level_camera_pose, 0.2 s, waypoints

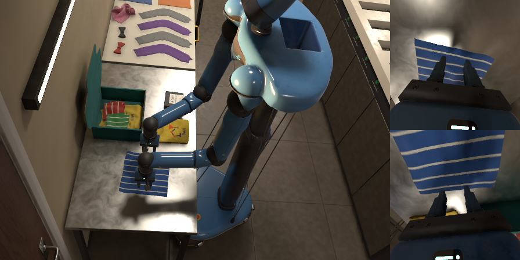R -32 1585 1067, 0 100 0, -100 0 0, 43. L -38 1586 865, 0 100 0, -100 0 0, 43. Base. Camera 1653, 10 79 61, 99 -13 0
R492896517500600500400500500043 L491896466500600500400500500043 B500500500

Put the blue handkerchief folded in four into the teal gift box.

R492905516 L490905466499600500400499500043
